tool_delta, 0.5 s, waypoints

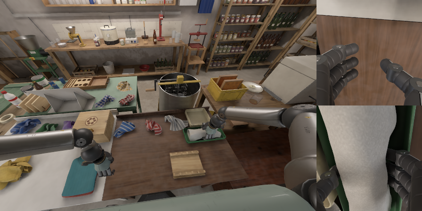R 379 782 427, -1 99 14, 13 14 -98, 64, tips 0 -52 145, 23 29 147, 0 30 147, -23 30 147. L -286 700 167, 0 100 0, -11 0 99, 33, tips 0 26 145, 23 -25 147, 0 -25 147, -23 -25 147. Base. Camera 818, 0 73 69, 100 0 0

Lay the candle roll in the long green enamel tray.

R500501506500500500485t500518499i500491498m500490498r500491499 L500500500500500500500t500500500i500500500m500500500r500501500 B500500500
